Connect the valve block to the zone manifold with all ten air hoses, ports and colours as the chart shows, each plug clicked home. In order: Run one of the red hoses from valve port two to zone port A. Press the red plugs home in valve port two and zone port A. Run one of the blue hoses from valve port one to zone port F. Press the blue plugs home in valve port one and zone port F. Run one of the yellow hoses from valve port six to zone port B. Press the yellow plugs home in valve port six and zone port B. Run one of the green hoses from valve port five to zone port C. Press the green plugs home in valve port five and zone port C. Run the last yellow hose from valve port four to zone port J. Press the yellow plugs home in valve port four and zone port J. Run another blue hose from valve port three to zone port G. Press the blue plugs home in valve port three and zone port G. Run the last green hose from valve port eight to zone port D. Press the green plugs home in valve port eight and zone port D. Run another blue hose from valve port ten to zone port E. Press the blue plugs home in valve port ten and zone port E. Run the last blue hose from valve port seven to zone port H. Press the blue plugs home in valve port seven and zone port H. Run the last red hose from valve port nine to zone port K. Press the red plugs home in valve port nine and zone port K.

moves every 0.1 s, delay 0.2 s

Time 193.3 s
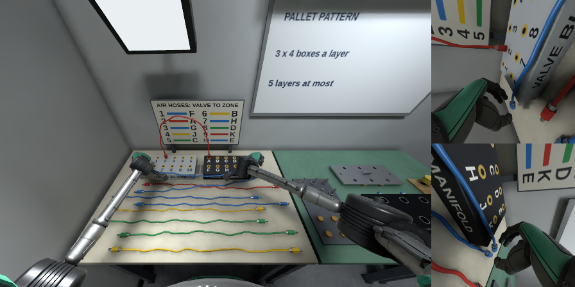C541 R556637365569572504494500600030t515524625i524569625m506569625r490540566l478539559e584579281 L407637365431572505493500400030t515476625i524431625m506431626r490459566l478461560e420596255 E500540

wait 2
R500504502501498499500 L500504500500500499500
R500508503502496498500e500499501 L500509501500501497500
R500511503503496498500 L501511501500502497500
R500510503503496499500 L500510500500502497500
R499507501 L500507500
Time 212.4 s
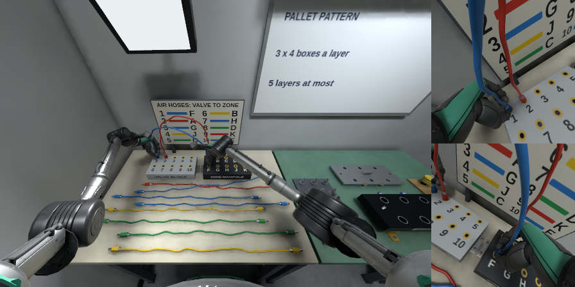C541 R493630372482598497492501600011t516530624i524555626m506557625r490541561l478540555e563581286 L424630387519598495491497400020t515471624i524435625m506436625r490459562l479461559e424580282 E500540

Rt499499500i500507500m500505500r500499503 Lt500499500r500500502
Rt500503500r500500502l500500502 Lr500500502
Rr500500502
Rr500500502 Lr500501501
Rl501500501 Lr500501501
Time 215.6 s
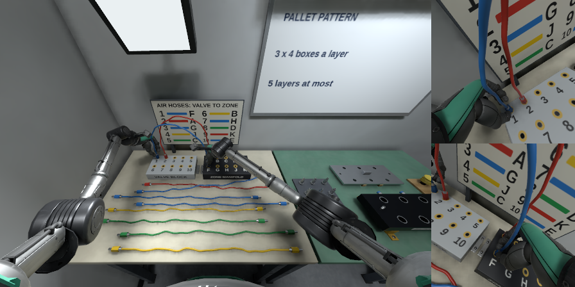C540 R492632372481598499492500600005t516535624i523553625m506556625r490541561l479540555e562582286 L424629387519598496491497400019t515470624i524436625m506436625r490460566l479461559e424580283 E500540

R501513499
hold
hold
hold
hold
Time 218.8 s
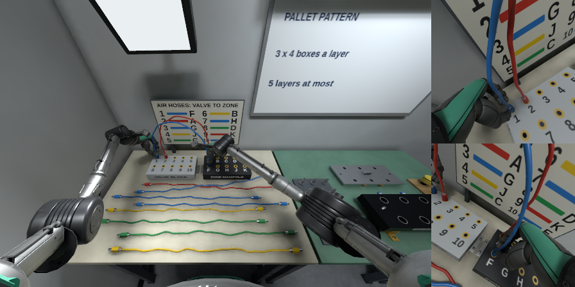C541 R495628371482598498492501600010t515534624i524558625m506559625r490540564l479540557e566581286 L422627387519598495491497400018t515469624i524437625m506436625r490460566l479461559e423579283 E500540

R508490480499500497500t500499500i500501500 L492489469500500504500
R505493474499500496500 L495492457500500504500
R502496470500500495500l500499501 L498495449500500504500
R500497468500500495500 L499497446499500504500
R503499468499500496500 L501500446499501504500
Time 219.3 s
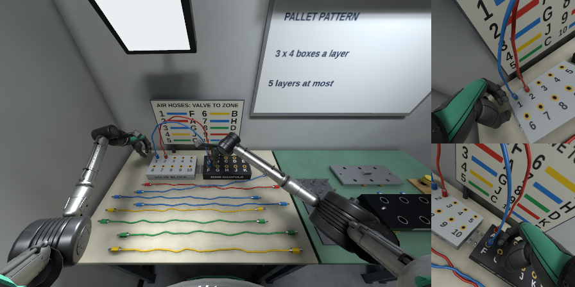C541 R500623363487599498492501600018t515530624i524563625m507563626r490540566l478540559e573583282 L417622373513599496492497400018t515469624i524437625m506436625r490460566l479461559e416590266 E500540

R508501468499500497500 L502502447499501503500
R516504467499500497500l501500500e524504485 L503504451499500502500
R525506465500501498500 L504506456
R534508464 L505508460499499501500
R538509463499501499500 L505509462500499501500
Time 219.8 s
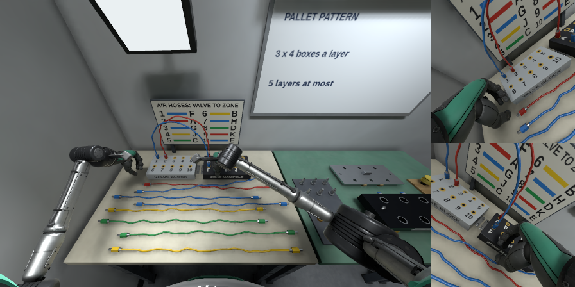C541 R505623346494600498492502600018t515530624i524563625m507563626r490540566l479539560e584586274 L417623346507600497492497400018t515469624i524437625m506436625r490460566l479461559e413597241 E500540

R540510463499501499500 L506510462500499501500e508504461
R540510463500501499500 L506511463
R540510463500502499500 L505511463
R540511463 L505510463500499501500
R540511463499501499500 L506510463
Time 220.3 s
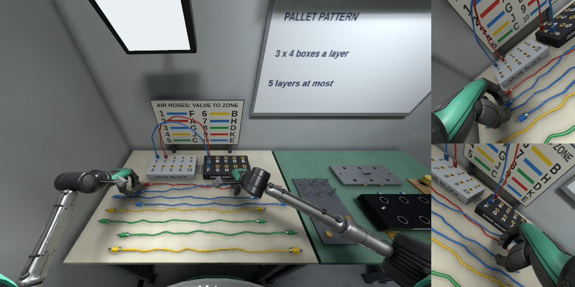C541 R525628326495600499495501600018t515530624i524563625m507563626r490540566l479539560e605582256 L419628327505600497494497400018t515469624i524437625m506436625r490460566l479461559e416598220 E500540

R540510463499501499500e536465470 L506510463500499501500
R540510463500502499500e534458472 L506510463
R540510463 L505510463500499500500
R538509464499501499500 L505510465500499501500
R537509466499501499500 L505510466
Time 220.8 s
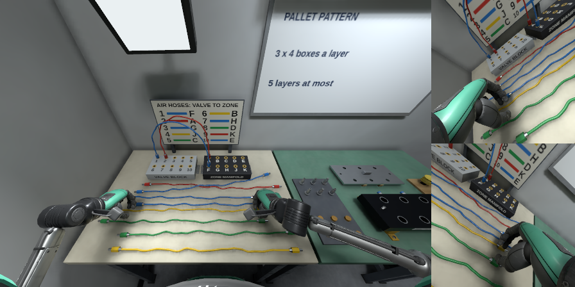C541 R546634307496600499498501600018t515530624i524563625m507563626r490540566l479539560e623563240 L422633307504600498495498400018t515469624i524437625m506436625r490460566l479461559e423594199 E500540

R530508472 L504508472
R521506480500501500500 L503506480500499500500
R512503489 L502504489
R506501496
R501500499
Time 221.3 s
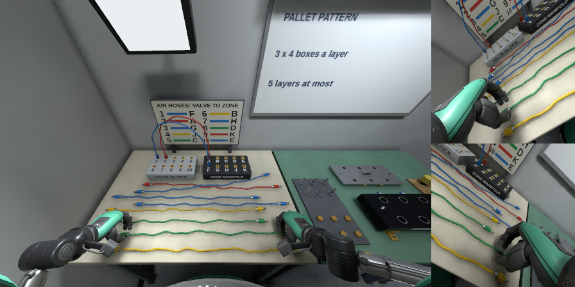C541 R561637293496600499500501600018t515530624i524563625m507563626r490540566l479539560e629545235 L424637293503600499497499400018t515469624i524437625m506436625r490460566l479461559e428587186 E500540

hold
hold
hold
R499505493 L500504492e497493493
R499510485 L500509485500499500500e494485486
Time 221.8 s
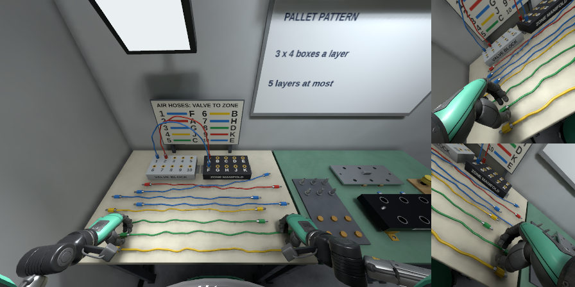C541 R562637292496600498500502600018t515530624i524563625m507563626r490540566l479539560e629544235 L424637293503600498497498400018t515469624i524437625m506436625r490460566l479461559e429587186 E500540

R499515481500501500500 L501514482500498500500e498484484
R499517483 L501517484e504489487
R499518490 L501518490
R499517497 L500516496
R500512500 L500512500
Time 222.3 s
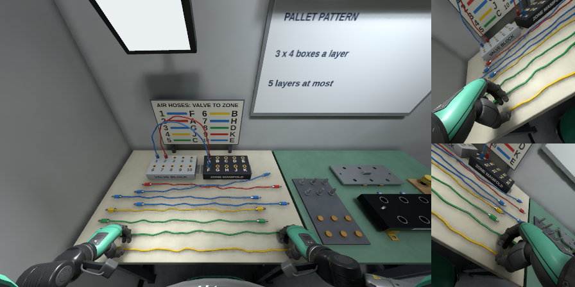C541 R561645285496600499501501600018t515530624i524563625m507563626r490540566l479539560e629548234 L425644286503600498499498400018t515469624i524437625m506436625r490460566l479461559e428581180 E500540

R500507500 L500508501
hold
hold
Rm499502500
R500504499499500500500 Lt500501500
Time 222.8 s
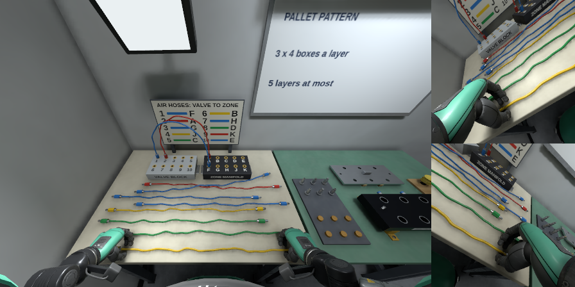C541 R561647285496600499501501600018t515530624i524563625m507563625r490540566l479539560e628551233 L425647285503600498499498400017t515469624i524437625m506436625r490460566l479461559e429582180 E500540

Rm499502501
Rm500501501
Rt500502500i500498500m500499501 Lt500498500i500502500m500502500
Rt500505500i500496500m501496500 Lt500496500i500504500m500504500
hold
Rt501505500i500496500m500496500 Lt500495500i500504500m500504500
Rt501506499i500496500m500496500 Lt500496500i500504500m500504500
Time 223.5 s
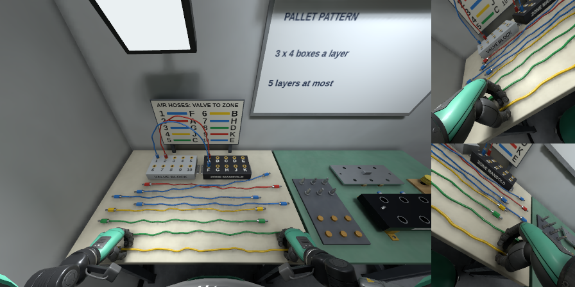C541 R561647285496600498501502600013t514532625i524560625m506560625r490540566l479539560e628551233 L425647285503600498499498400012t515467624i524440625m506440625r490460566l479461559e429582180 E500540

Ri500496500m500496500 Lt500495500i500504500m500504501
Rt501506499i500495500m500496500 Lt500495500i500505500m500504501
R501504501t501505500i500495500m500496500 Lt500494500i500505500m500504500
Rt500504500i500496500m500496500 Lt500494500i500505500m500505500
Rt500505500i500495500m500496500 Lt500491499i500506500m500506500
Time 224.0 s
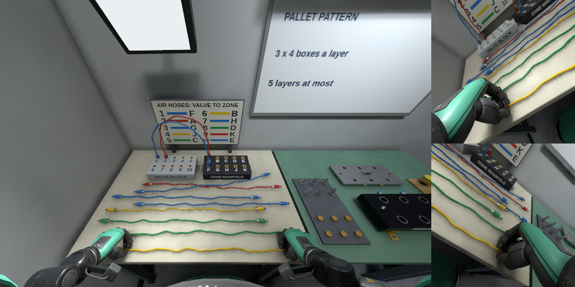C541 R561647285496600498501502600004t515536625i524554625m506555625r490540566l479539560e628551233 L425647285503600498499498400003t515463625i524445626m506445626r490460566l479461559e429582180 E500540

Rt500507499i500494499m500495500 Lt499492499i499507499
Rt500502500i500493499m500494500 Lt499495498i499507498m500507499
Rt500502499i499498499m500494500 Lt499490497i498505498m500504498
Rt500509498i498496499m499497499 Lt500485496i498506498m500506497r500500498l500500499
Rt500516496i498495498m499496497r500501498l500501498 Lt501480494i498506498m499507496r500500497l500500497
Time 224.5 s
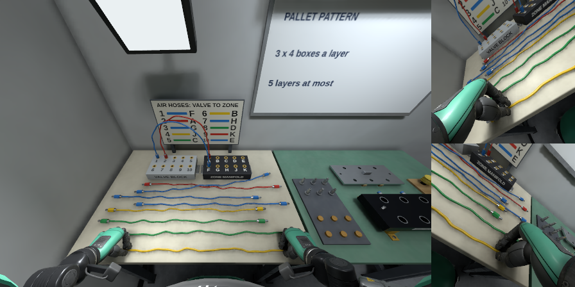C541 R561647285497600499501501600002t515534626i525550626m507551626r490540566l479539560e628551233 L425647286503600499499499400001t516465627i524450626m507448627r490460566l479461559e429582180 E500540

Rt501519495i498494498m499495497r500500497l501500497 Lt501480494l501500497
L500502499r500500497
Ri498492497r500500497l501500497 Lr500500497l501499498
Rr500500497 Ll500500498
Lr500500497l500500498
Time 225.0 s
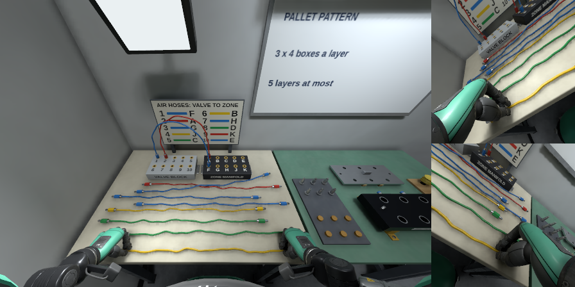C541 R561647285497600498500502600001t515536626i524551626m506553626r490540563l479539557e628551233 L425647286503600499499499400000t515464626i524449626m506448626r490460562l479461556e429582180 E500540

Rr500500497l500500498 Ll500500498
R501504499 Lr500499497l500499498
R501501501 L500498502l500499498
R500497505r500501497l500501498 L500494506l500499498
R499489512 L500487513r499499498
R498482520 L499482519l500499499
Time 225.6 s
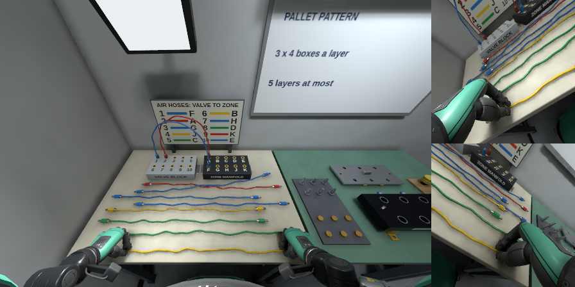C541 R561647285497600498501502600001t515536626i525551626m507552626r490540559l479539554e628550233 L425647286503600498499498400000t515464626i524449626m506448627r491459558l479459552e429582181 E500540

R497480529r499501499l500501499 L498480528r499499499
R495482537 L496482537500499500500r500498499
R493484545r500501499l500501499 L493484545
R492486550501500500500r500502499 L492486549501500500500
R492487551 L491486551
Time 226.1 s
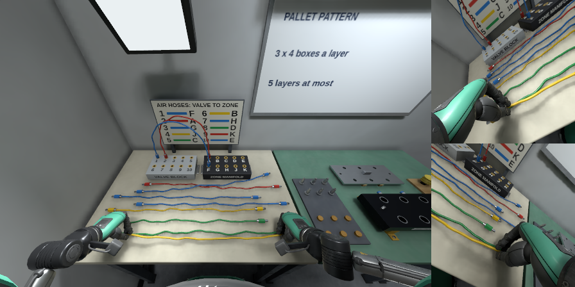C541 R559639299497600498501502600001t515536626i525551626m507553626r490541557l478541551e627553237 L424638300503600498500498400000t515464626i524449626m506448627r490458556l478458551e423592195 E500540

R492486551501500499500 L492486551
R492486551e484524525 L491486550501499501500
R492486550e483521528 L491486550e493507552
R492486550502500500500e481519529 L491486550e495504552
R492488550e479518530 L492488550501500500500
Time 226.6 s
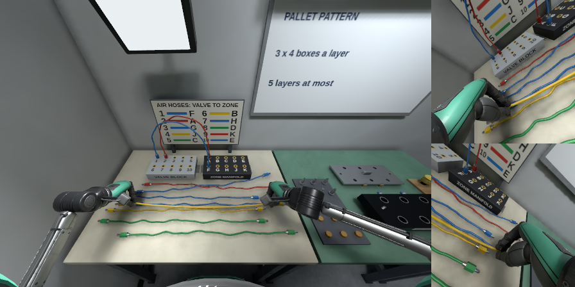C541 R555632326497600499500501600001t515536626i525551626m507553626r490543556l478542551e620567248 L419631326503600499500499400000t515464626i524449626m506448627r490457556l478458551e416599222 E500540

R492491551e477516531 L492491550
R492496550e475513531 L491496550
R493503547 L492503547502500501500
R494510542502501499500 L494509542
R496515531 L496515530
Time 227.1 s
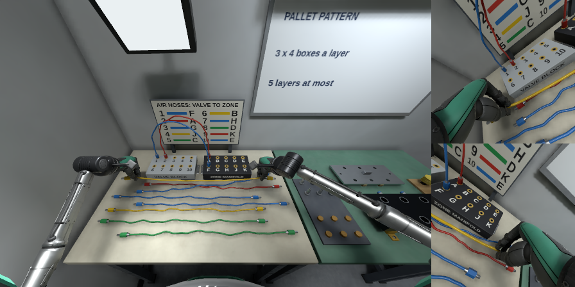C541 R550628354497600499500501600001t515536626i525551626m507553626r490543556l478542551e607574264 L414628354502600499500499400000t515464626i524449626m506448627r490457556l478458551e415596248 E500540

R498517519 L497517518
R500516508 L499516507
R500511501 L500511502
R501506499 L500506500
hold
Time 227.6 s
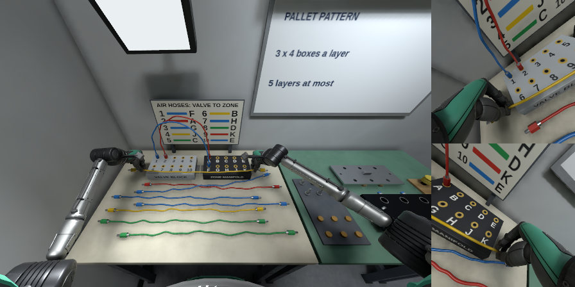C541 R549635364498600501501499600001t515536626i525551626m507553626r490543556l478542551e600578270 L413634364502600500500500400000t515464626i524449626m506448627r490457556l478458551e417595256 E500540

L500501499501500500500
hold
hold
R500500499
hold
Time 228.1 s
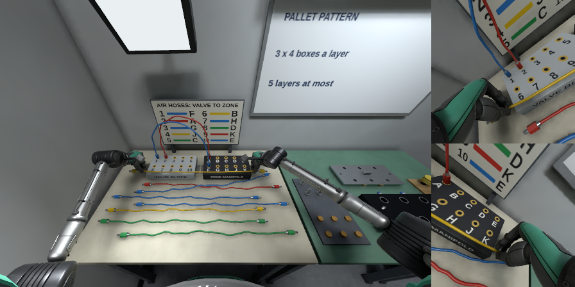C541 R549636364498600501501499600001t515536626i525551626m507553626r490543556l478542551e600578270 L413636364502600501500501400000t515464626i524449626m506448627r490457556l478458551e417595255 E500540

Rt501514495i498495498m499495497r500500501l500500501 Lt501484495i498505498m500505497r500500501
Rt500504497i499504500m500504498r500499502l501499503 Lt500495497i500495500m500496498r500500503l501501503
Rt500493499i500514501m500513499r500498505l501498507 Lt500508498i500485500m500486499r500502507l501502507
Rt500489499i500517500m500516500r500498508l500498505 Lt500512498i501483500m500484499r500503508l500501505
Rt500487500i500516499m500513500l500499503 Lt500514499i500483499m500487500r500502506l500501503
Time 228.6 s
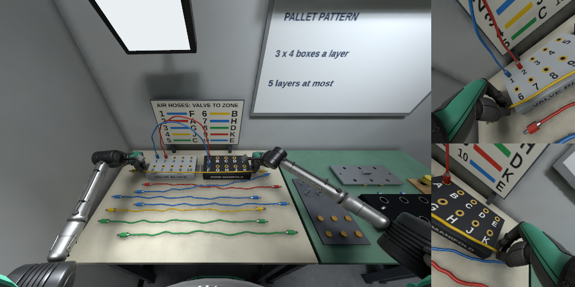C541 R549636364498600501501499600003t515536625i524553626m506555625r490542557l478541553e600578269 L413636364502600501500501400001t515464626i524449626m507445625r490457558l479459553e417595255 E500540

Rt500493500i499508499m500506500r500499505l500500502 Lt500508500i500491499r500501503l500500502
Rr500500502 Lm500498500r500500502
Ll500500502
Ri500499500r500500501l500500501
Lt500499500
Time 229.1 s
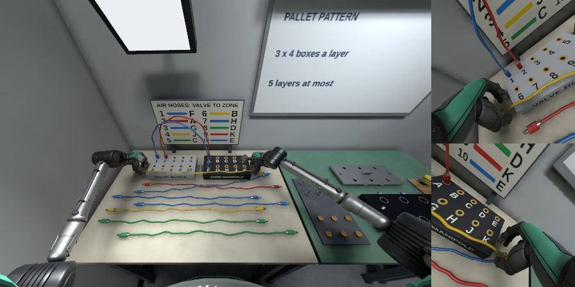C541 R549636364498600501501499600031t515524625i523570625m506569625r490540566l478540558e600578269 L413636364502600501500501400031t515476624i524430625m507430625r490460566l479460559e417595255 E500540

R500498500 L500498500l500501501
R500496500l501500501 L500496500
R501495500500499497500 L500495500500500503500
R502496500500499492500 L499496501500500507500
R502498500500499488500 L498498501500501512500
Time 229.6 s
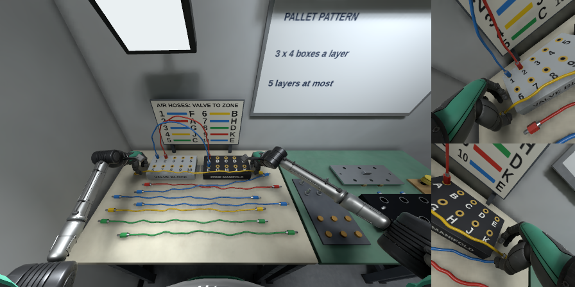C541 R549635364499600501501499600030t515524625i523569625m506569625r490540566l479539559e600578270 L413635364502600501500501400030t515476624i524430625m507430625r490460566l478461560e417595255 E500540

R502500501500499485500 L498500501500501515500
R502502501500498483500 L497502500500501516500
R503502501500498483500 L497502500500501517500
R503502500500499483500 L497502500500502517500
R503503500500499483500 L498503500500502517500
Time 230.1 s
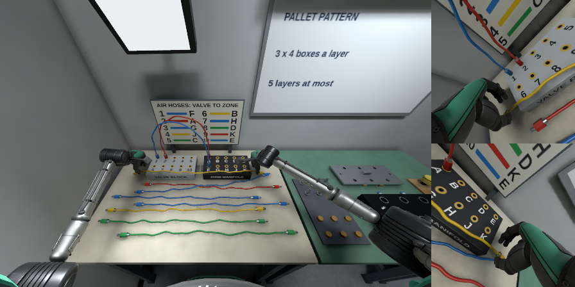C541 R551635364523597502498499600030t515524625i523569625m506569625r490540566l479539560e596578274 L411635364478598502498501400030t515475624i524430625m507430625r490460566l478461560e417595255 E500540

R503503500501499482500 L497504500500501517500
R503503500501498482500 L497504501500501517500
R503503500500498483500e488499510 L497503501501502517500
R503503501500499483500 L497503500501502517500
R503503501500499485500 L497503500500501515500
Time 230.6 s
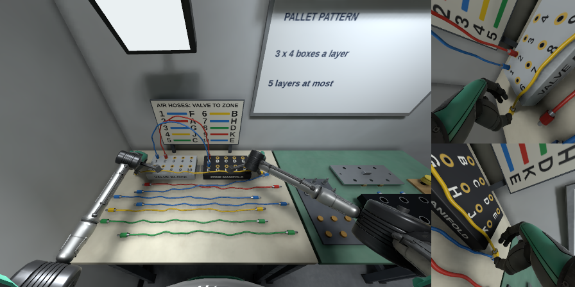C541 R554636364552586504495499600030t515524625i523569625m506569625r490540566l479539560e589579278 L408636365450586503495500400030t515475624i524430625m507430625r490460566l478461560e418596255 E500540

R502502500500499488500 L498503500500501511500
R502501500500499492500 L499501500500501507500
L500500500500500504500
hold
L501500500500500500500
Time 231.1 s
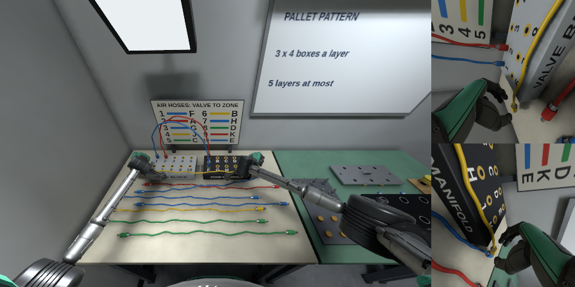C541 R556637365568573505493500600030t515524625i523569625m506569625r490540566l479539560e585579281 L406636365433574504493500400030t515475624i524430625m507430625r490460566l478461560e419596256 E500540

hold
hold
hold
R500500499
hold
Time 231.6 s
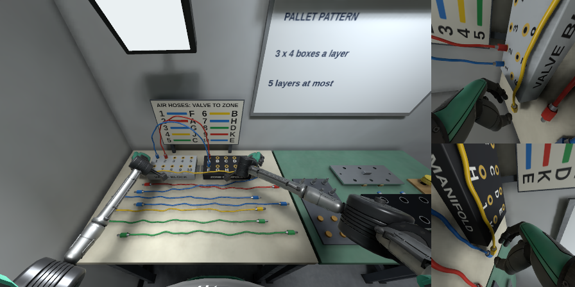C541 R556637365568573505493500600030t515524625i523569625m506569625r490540566l479539560e585579281 L407637365433574504493500400030t515475624i524430625m507430625r490460566l478461560e419596256 E500540

hold
R500500500
hold
R500501500
R500503500 L499503499500499500500
R500505500500501500500 L499506498500497499500
R500507500 L500509498500496499500
R500508500 L500510499500496499500
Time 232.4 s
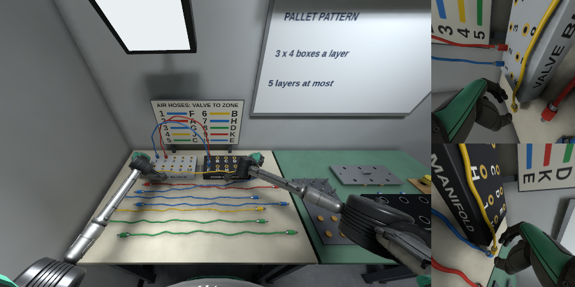C541 R556638365568573505493500600030t515524625i523569625m506569625r490540566l479539560e584579281 L406637365433574504494500400030t515475624i524430625m507430625r490460566l478461560e420596256 E500540

R500508500500501500500 L500509499500496499500
R500506500 L499508499500497499500
R500503500
hold
R500500500
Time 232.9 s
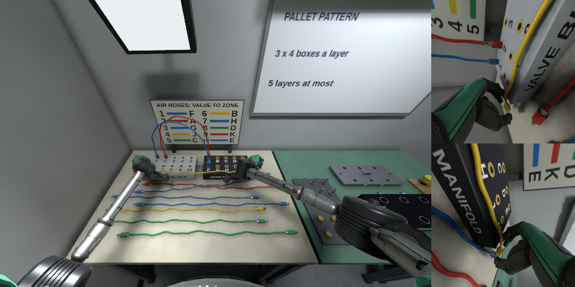C541 R556642365568573503495500600030t515524625i523569625m506569625r490540566l479539560e582580281 L406642364434575499501500400030t515475624i524430625m507430625r490460566l478461560e422597257 E500540

hold
Rt500504500i500497500m500497500 Lt500497500i500503500m500502500
Rt500506500i500495500m500495500 Lt500495500i500505500m500505500
Ri500495500m500495500 Lt500495500
Rt500505500i500495500m500495500 Lt500495500i500505500m500505500
Rt500505500i500495500m500495500 Lt500496500i500505500m500505500
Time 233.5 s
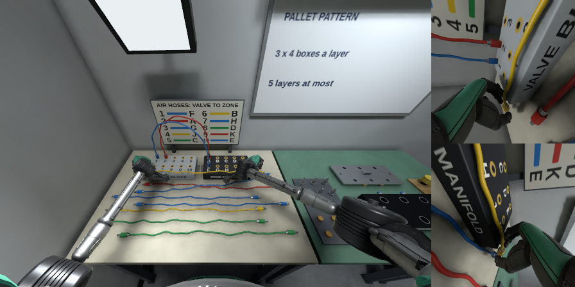C541 R556642365568573503495500600021t515529625i523565625m506565625r490540566l479539560e582580281 L406642364434575499501500400022t515471624i524435625m507434625r490460566l478461560e422597257 E500540

Rt500505500i500495500m500495500 Lt500496500i500505500m500505500
Rt500505500i500495500m500495500 Lt500496500i500505500m500505500
Rt500500499i500495500m500499500 Lt500495500i500505500m500505500
Ri500494500 Lt499500500i500506500m500505500
Rt500500499i500494499 Lt500496498i499502499m500501499l501500499
